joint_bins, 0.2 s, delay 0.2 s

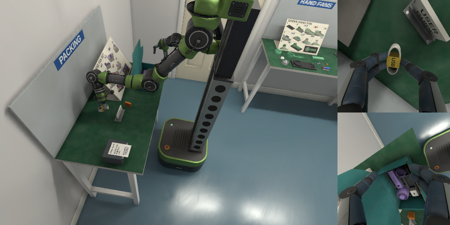R joints -5 -39 138 -32 -48 -142, 344 -263 173, 29 -12 -95, -87 37 -32, 70, tips 0 -44 146, 12 43 147, -12 43 147. L joints 1 27 62 -27 -109 -52, 608 271 77, 11 -7 -99, -67 73 -12, 23, tips 0 20 145, 12 -20 146, -12 -21 146. Torso joints 722. Base. Camera 109 1027 1083, 5 -63 -78, -98 -17 8

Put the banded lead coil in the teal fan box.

128 128 128 128 128 128 141 128 128 128 128 128 128 128 128 128 115 105 169 121 136 97 17 128 128 128 128 128 128 128 128 128 128 128 128 128
